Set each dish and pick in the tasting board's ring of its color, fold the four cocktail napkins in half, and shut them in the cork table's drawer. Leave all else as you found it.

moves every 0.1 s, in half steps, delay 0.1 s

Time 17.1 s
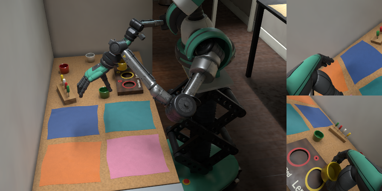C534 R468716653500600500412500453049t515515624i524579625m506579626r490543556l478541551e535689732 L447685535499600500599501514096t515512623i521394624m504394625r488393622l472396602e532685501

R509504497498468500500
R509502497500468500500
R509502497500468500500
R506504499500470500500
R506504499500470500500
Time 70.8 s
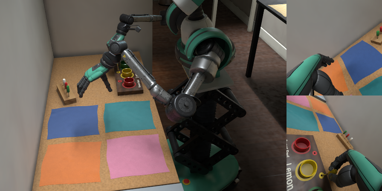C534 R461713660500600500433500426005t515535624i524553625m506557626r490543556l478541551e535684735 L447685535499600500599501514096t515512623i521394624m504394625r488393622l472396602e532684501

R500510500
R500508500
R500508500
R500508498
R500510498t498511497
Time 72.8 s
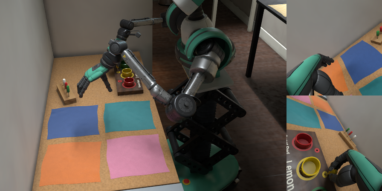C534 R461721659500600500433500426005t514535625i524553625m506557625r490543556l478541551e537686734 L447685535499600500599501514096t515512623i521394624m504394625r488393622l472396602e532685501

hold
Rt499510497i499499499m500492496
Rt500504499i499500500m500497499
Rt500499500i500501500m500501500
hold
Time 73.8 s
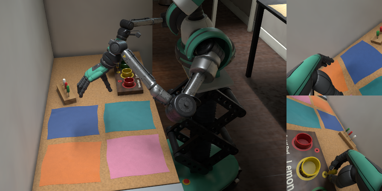C534 R461721659500600500433500426012t514532625i524557625m506561626r490543556l478541551e537686734 L447685535499600500599501514096t515512623i521394624m504394625r488393622l472396602e532684501

Rt501490500r500499504l501498506
Rm500506500l501499503
Rr500500502l500500503
Rr500500502l500500502
hold
Rr500500502
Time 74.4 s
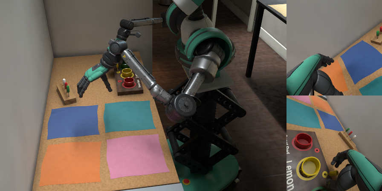C534 R461721659500600500433500426040t515519625i524574625m506574625r490541563l478540558e537686734 L447685535499600500599501514096t515512623i521394624m504394625r488393622l472396602e532684501

Rr500500502l501500501
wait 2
R502492500r500499501l500499501
R502480500
R500460500
R496446499
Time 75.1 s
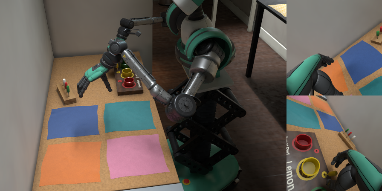C534 R461718659500600500433500426040t515519625i524574625m506574625r490540566l479539560e537686735 L447685535499600500599501514096t515512623i521394624m504394625r488393622l472396602e532684501

R485442492500502500500
R469448479500504500500
R449468466500508500500
R436486457500512500500
R431498453500512500500
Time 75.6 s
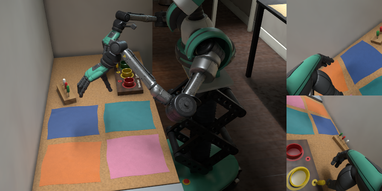C534 R454707655500600500430500428040t515519625i524574625m506574625r490540566l479539560e526685731 L448685535499600500599501514096t515512623i521394624m504394625r488393622l472396602e532684501

R431498451500512502500
R431498451500512502500
R431498453500512502500
R429500452500512502500
R429500452500514502500
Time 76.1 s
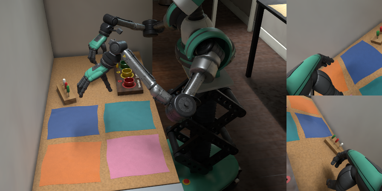C534 R436707643501600500423500436040t515519625i524574625m506574625r490540566l479539560e508693716 L447685535499600500599501514096t515512623i521394624m504394625r488393622l472396602e532684501

R429500452500514502500
R430498455500512502500
R430500455500512502500
R428500454500512502500
R428500454500514502500
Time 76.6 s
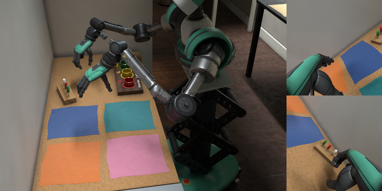C534 R418707631501600500417501445040t515519625i524574625m506574625r490540566l479539560e495693699 L447685535499600500599501514096t515512623i521394624m504394625r488393622l472396602e532684501

R428500454500514502500
R430500455500514502500
R430502456500512502500
R434510459499512504500
R443522465499510504500
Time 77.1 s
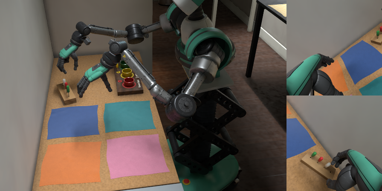C534 R399707618501600500411501455040t515519625i524574625m506574625r490540566l479539560e484685677 L447685535499600500599501514096t515512623i521394624m504394625r488393622l472396602e532684501

R465540478500506502500
R483552491
R496554501
R500544502
R500528502
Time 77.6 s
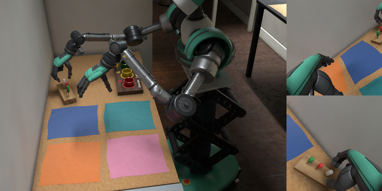C534 R394717615500600501410500457040t515519625i524574625m506574625r490540566l479539560e484685672 L447685535499600500599501514096t515512623i521394624m504394625r488393622l472396602e532685501

R502518500
hold
hold
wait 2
Rt500506499i500496500m500495500
hold
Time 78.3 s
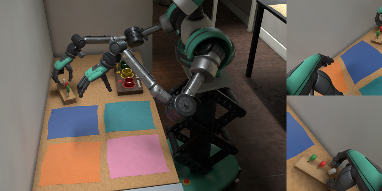C534 R395720615500600500410500457040t515519625i524574625m506574625r490540566l479539560e485687672 L447685535499600500599501514096t515512623i521394624m504394625r488393622l472396602e532684501

Rt500506500i500496500
Ri500496500m500495500
Rt500503500i500496500
Rt500504500i500496500m500495500
Rt500505500i500496500m500495500
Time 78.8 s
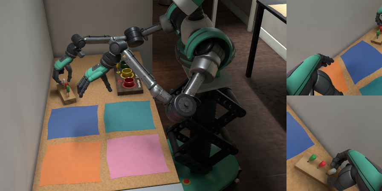C534 R395720615500600500410500457026t515526625i524568625m506567625r490540566l479539560e485687672 L447685535499600500599501514096t515512623i521394624m504394625r488393622l472396602e532684501

Ri500496500m500495500
Rt500504500i500496500m500495500
Rt500504500i500496500m500495500
Rt500505500i500496500m500495500
Rt500505500i500495500m500495500
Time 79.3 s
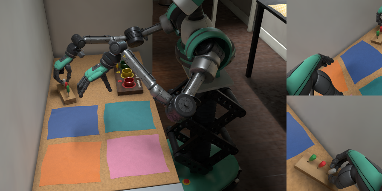C534 R395720615500600500410500457014t515532624i524562625m506560625r490540566l479539560e485687672 L447685535499600500599501514096t515512623i521394624m504394625r488393622l472396602e532684501

Rt500505500i500495500m500495500
Rt499500500i500495500m500499500
R500500500t500504499i499499500m500498499
Rt501509497i499498499m500497498r500500498l500501498
Rt502515495i499497498m499495497r500500497l501500497
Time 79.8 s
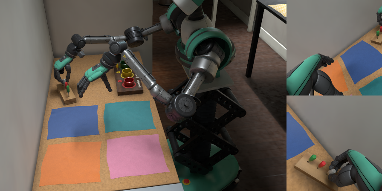C534 R395720615500600500410500457008t515533625i524557626m506556626r490540566l479539560e485687672 L447685535499600500599501514096t515512623i521394624m504394625r488393622l472396602e532684501

Rt501511496m500496498l501501497
Rt501511497i499494498m500494498r500500497l501501497
Rt500509497r500500497
Ri498493498l500500498
Rt500510497r500500497l500500498
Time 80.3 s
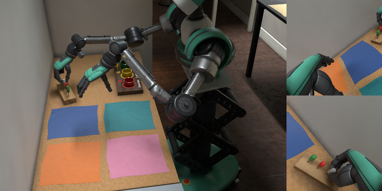C534 R394720615500600500410500457005t516536624i524558626m507555625r490540562l479540556e485687672 L447685535499600500599501514096t515512623i521394624m504394625r488393622l472396602e532684501

hold
Rt500511497r500501497l500501498
R502494500
R502486500
R502472500r500501498l500501498
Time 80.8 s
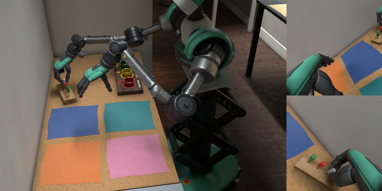C534 R394720615500600500410500457005t516536625i524558626m507555625r490541558l478541553e485687672 L447685535499600500599501514096t515512623i521394624m504394625r488393622l472396602e532684501

R502460500
R506446503
R511440510r499502499
R523452532500504500500t500512496
R538476557500508500500e514514565
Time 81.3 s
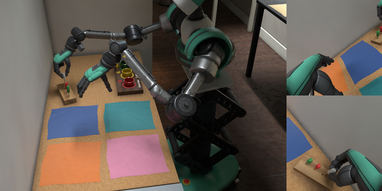C534 R396710616500600500410500457005t516536625i524558626m507555626r490542556l478542551e484684673 L447685535499600500599501514096t515512623i521394624m504394625r488393622l472396602e532684501

R545494572500508498500
R547498576498508498500
R547500574498508498500
R547502574500508498500
R547500574500506498500
